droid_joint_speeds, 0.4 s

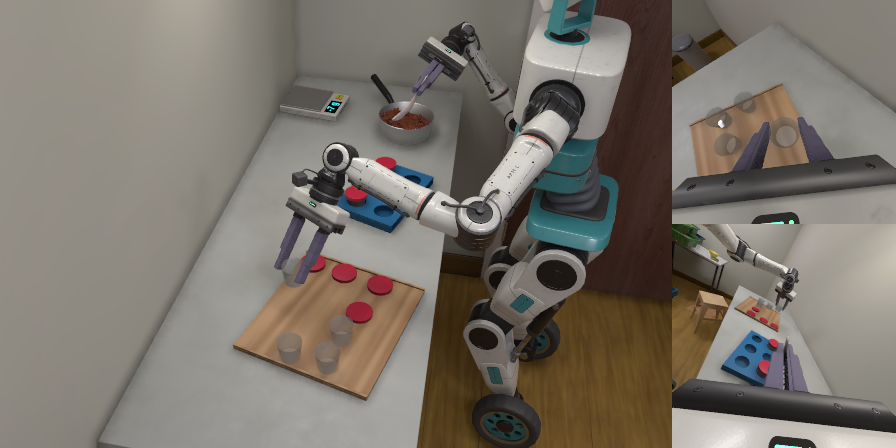R joints 16 4 6 122 -100 96 115, 414 -39 224, 18 95 -24, 91 -7 40, 3. L joints 32 69 -24 93 -142 93 75, 475 632 113, 20 54 -82, 93 -36 0, 51. Torso joints 360. Base. Camera -12 1566 1091, 30 -72 -63, -92 -39 1

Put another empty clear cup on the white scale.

[0.00, 0.00, 0.00, 0.00, 0.00, 0.00, 0.00, 1.00, 0.00, 0.00, 0.00, 0.00, 0.00, 0.00, 0.00, 0.61, 0.000, 0.000, 0.000, -0.083]
